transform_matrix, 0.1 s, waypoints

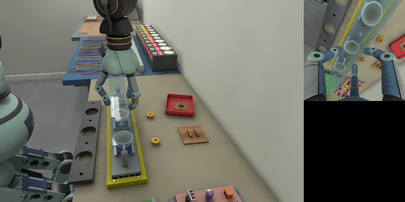R 306 -281 119, 0 0 -100, 95 -30 0, 58, tips 0 -42 147, 29 17 146, -30 18 146. Base. Camera 142 -744 414, 41 75 -52, 88 -47 1
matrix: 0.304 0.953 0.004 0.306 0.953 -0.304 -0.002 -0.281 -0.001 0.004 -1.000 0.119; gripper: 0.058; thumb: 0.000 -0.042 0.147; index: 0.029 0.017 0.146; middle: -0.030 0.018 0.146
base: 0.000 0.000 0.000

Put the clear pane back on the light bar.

matrix: 0.306 0.952 0.007 0.306 0.952 -0.306 0.002 -0.281 0.004 0.006 -1.000 0.109; gripper: 0.042; thumb: 0.000 -0.031 0.145; index: 0.030 0.012 0.145; middle: -0.030 0.012 0.145
